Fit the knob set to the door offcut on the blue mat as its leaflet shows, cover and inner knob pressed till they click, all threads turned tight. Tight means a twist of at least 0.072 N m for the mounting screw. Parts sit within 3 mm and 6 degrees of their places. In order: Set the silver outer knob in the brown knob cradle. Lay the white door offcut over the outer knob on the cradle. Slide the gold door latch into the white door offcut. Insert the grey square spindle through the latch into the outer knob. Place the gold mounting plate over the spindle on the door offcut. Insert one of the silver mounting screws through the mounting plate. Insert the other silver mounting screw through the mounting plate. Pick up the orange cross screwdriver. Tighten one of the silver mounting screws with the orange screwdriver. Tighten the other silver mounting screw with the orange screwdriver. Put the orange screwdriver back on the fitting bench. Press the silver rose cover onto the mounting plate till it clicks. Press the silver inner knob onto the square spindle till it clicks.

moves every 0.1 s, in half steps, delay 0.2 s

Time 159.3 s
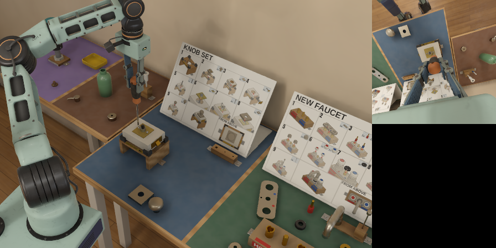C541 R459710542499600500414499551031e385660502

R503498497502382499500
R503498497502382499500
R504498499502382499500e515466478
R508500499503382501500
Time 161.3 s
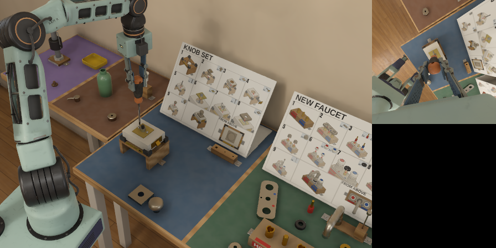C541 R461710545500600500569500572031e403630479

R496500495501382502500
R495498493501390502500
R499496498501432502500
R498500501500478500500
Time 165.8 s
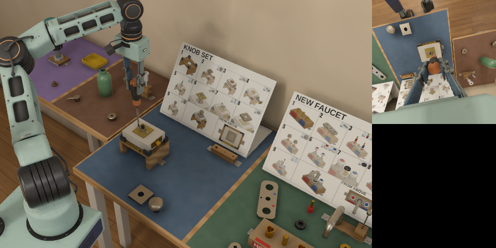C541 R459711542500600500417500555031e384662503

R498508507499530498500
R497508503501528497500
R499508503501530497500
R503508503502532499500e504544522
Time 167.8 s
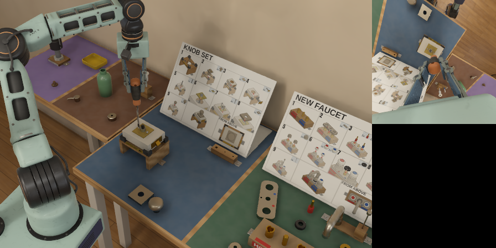C541 R460710541500600500403500475031e386652497

R508500499503382501500e517472481
R506498500503382501500
R505498502503382501500
R506500504503382501500
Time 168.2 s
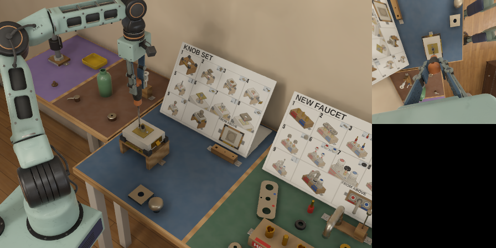C541 R462711541500600499458499409031e389645492

R504500505503382501500
R502498506503382501500
R501498510501384502500
R500500511501384502500
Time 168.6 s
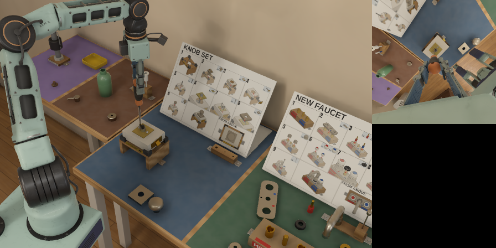C541 R462710542500600500546500411031e396637486

R496500508503382501500
R494498502504382501500e519480476
R494498502503382501500e509492488
R493500505501382502500e502498499
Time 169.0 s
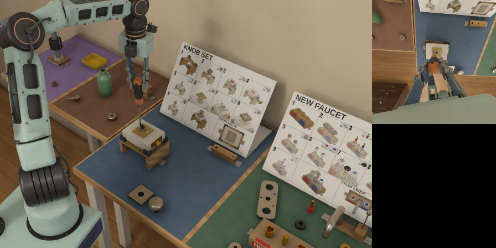C541 R462710544500600499598500479031e403631481

R492500503501384502500e497502503
R492500501501382502500e499498498
R494500500501384502500e497498497
R493498498501382502500e498496494
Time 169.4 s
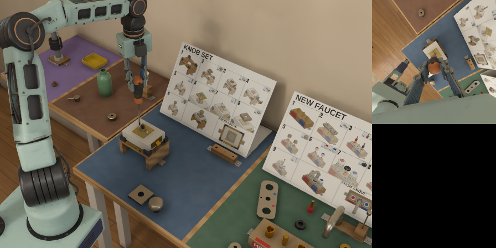C541 R461710544500600500577500563031e403630480

R492500496501382502500e499496492
R494500496501382502500e508490487
R498500494501390502500
R501498496501432502500
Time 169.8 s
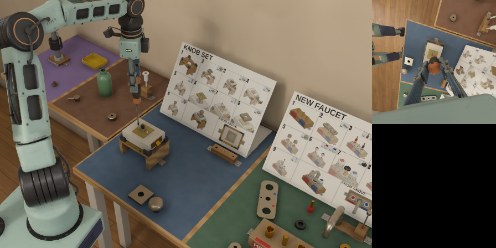C541 R459710544500600500499500600031e403629478

R501498497501476502500
R498500501500496500500
hold
hold
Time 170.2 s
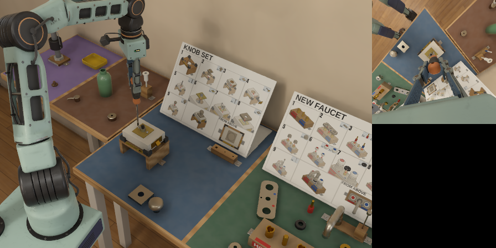C541 R459710543500600500458500591031e406627475

hold
R504500499
R506502498
R504508499
R502512499500508500500
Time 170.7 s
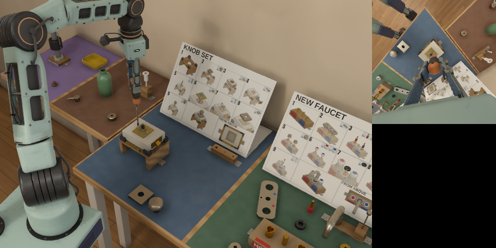C541 R459710543500600500458500591031e406627475

R499508504499550498500
R499504504499594498500e475520526
R501504504499612498500
R506504504499618498500
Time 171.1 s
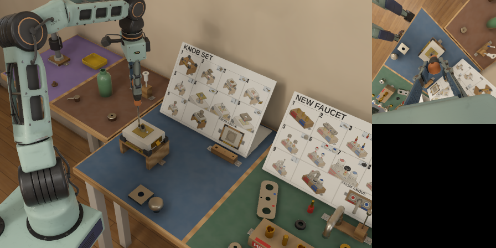C541 R460712543500600500474500596031e405628477

R506504504499618498500e472530533
R507504502499618498500
R506504500499620496500
R506504500499620496500e466536531
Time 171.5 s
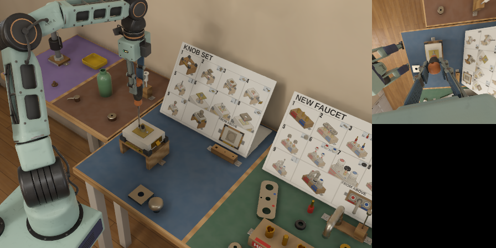C541 R461712544499600499556501583031e400633483

R504502499498620494500
R503502497498618494500
R502502495498618494500
R507502495497618497500e475544530
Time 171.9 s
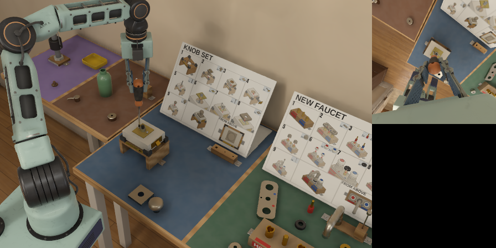C541 R462712543498600500600502506031e394640490

R501502496496618495500e475548532
R500502494496618495500
R500502494496616495500
R501502496495618498500
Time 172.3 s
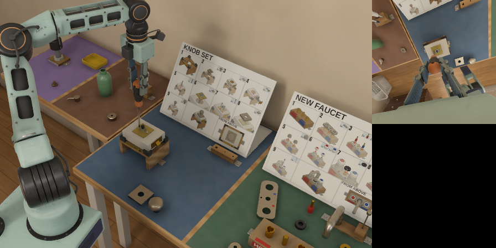C541 R462712542498600500567502426031e390648496

R499502496495618498500e487550530
R497502497495618498500e487544524
R495502498495618498500e491520510
R494502500495620498500e493512505
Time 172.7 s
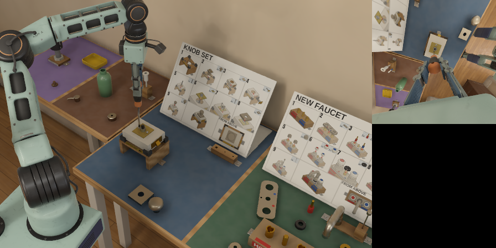C541 R462712541499600501484501401031e386657501

R496502499496618499500e497508503
R496502501496616499500e501502502
R495502504496618499500e499506504
R496502506496618499500e501502502
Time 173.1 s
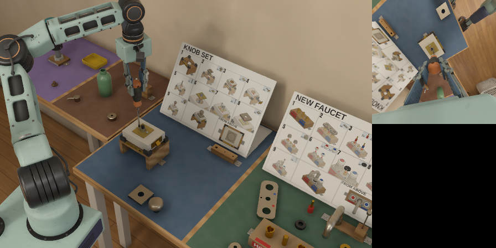C541 R460712541500600501413500451031e384660502

R499502503498618501500
R499502503500612500500
R499502503500582500500
R500502506498548501500
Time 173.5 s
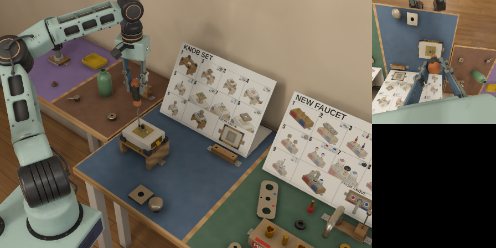C541 R460712542500600500407500537031e384662503

R499502504500534500500
R501502504500530500500
R500502500502530499500
R501502502502530499500
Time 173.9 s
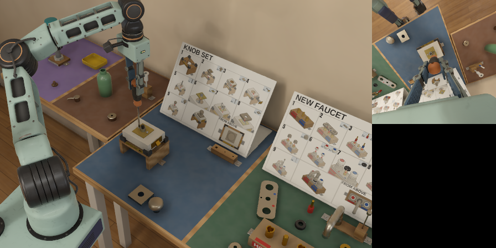C541 R460712543500600499434501575031e385666505

R503500501502530499500e508562529
R502500506500524500500e522596545
R502502506500512500500
Re503522508
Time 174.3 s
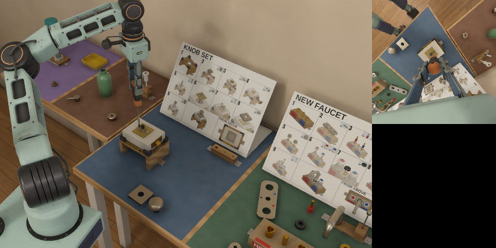C541 R460712542500600500453500588031e386672508

hold
hold
R501492502
R499486503502490499500
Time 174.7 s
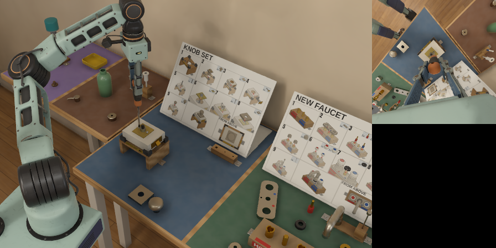C541 R460713543500600499458501591031e388680512

R501488496504450501500e481434471
R499496492503406501500e474376439
R495498491502386499500e484384438
R496498495501380497500e495426455
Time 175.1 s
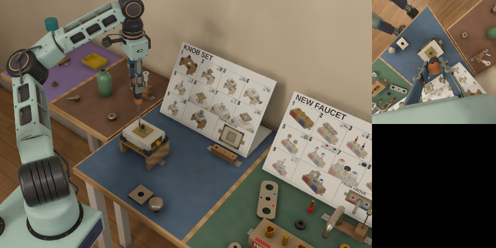C541 R460711543500600500444500583031e387674510

R501498497502380499500
R502498499500382500500
R502500499500382500500
R505500496503384501500
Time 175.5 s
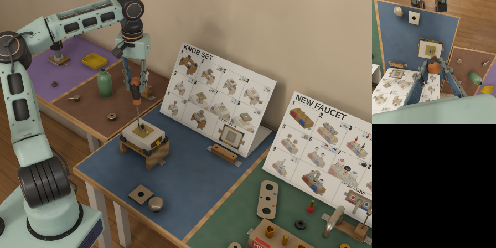C541 R460711542500600500400500509031e385655499

R505498496503382501500e514462474
R506498498503380501500e514470480
R503500501502382499500
R507500502503384501500
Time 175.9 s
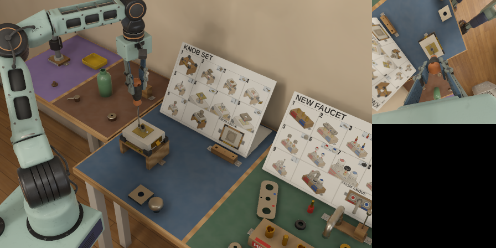C541 R461710541500600500431500428031e389646493

R506498504501384502500
R504498505503382501500
R501500504503380501500
R501498504503382501500
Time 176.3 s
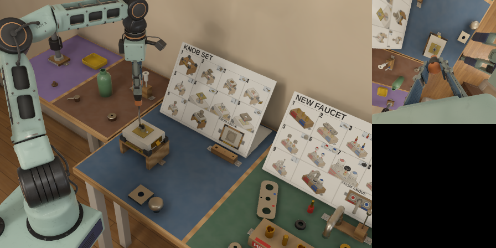C541 R462710542500600499513499401031e394639488

R500498506503384501500
R498500505503382501500
R497498503503382501500e521484482
R498498507501384502500e509496495
